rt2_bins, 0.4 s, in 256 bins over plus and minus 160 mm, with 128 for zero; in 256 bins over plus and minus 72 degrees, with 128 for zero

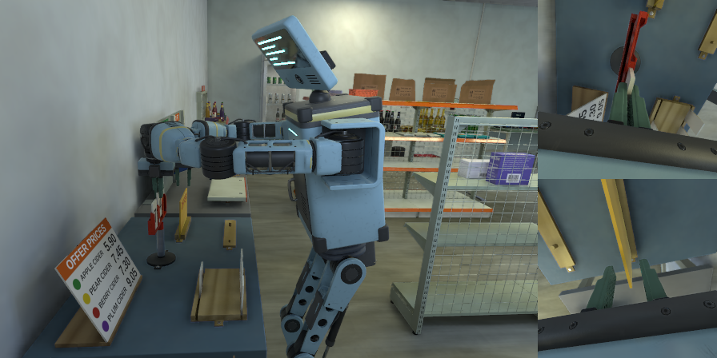R 520 -302 200, 1 0 -100, 100 1 1, 35. L 561 -7 247, 0 -9 -100, -100 0 0, 4. Base. Camera 313 1137 619, -11 -96 -26, -99 10 4

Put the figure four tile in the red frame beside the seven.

0 128 128 128 128 128 128 175 129 128 117 128 128 128 255 128 128 128
